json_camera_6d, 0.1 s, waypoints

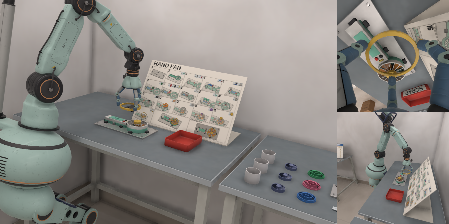R -186 -35 1836, -9 94 32, 100 10 0, 101, tips 0 -59 147, 51 28 146, -52 28 146. Base. Camera 646, 9 -95 -30
{"arm": {"position": [-0.186, -0.035, 1.836], "rotation": [0.033, -0.314, 0.949, 0.995, 0.097, -0.002], "gripper": 0.101, "thumb": [0.000, -0.059, 0.147], "index": [0.051, 0.028, 0.146], "middle": [-0.052, 0.028, 0.146]}, "base": [0.000, 0.000, 0.000]}

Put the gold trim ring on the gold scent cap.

{"arm": {"position": [-0.162, -0.007, 1.793], "rotation": [0.077, -0.301, 0.951, 0.993, 0.107, -0.046], "gripper": 0.087, "thumb": [0.000, -0.054, 0.147], "index": [0.045, 0.024, 0.146], "middle": [-0.046, 0.024, 0.146]}, "base": [0.000, 0.000, 0.000]}
